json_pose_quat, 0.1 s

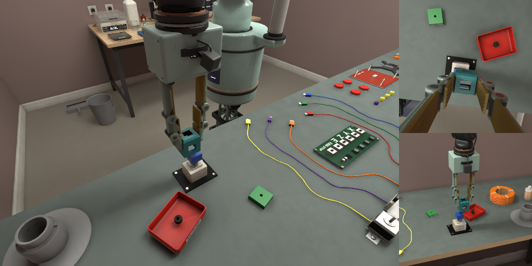R 535 436 167, 2 0 -100, 100 -2 2, 46. Camera 718 767 487, -42 -64 -64, -83 56 -1
{"arm": {"position": [0.535, 0.436, 0.167], "rotation": [0.006, 0.714, 0.700, 0.006], "gripper": 0.046}}

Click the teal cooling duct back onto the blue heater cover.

{"arm": {"position": [0.520, 0.436, 0.161], "rotation": [0.000, 0.714, 0.701, -0.001], "gripper": 0.036}}
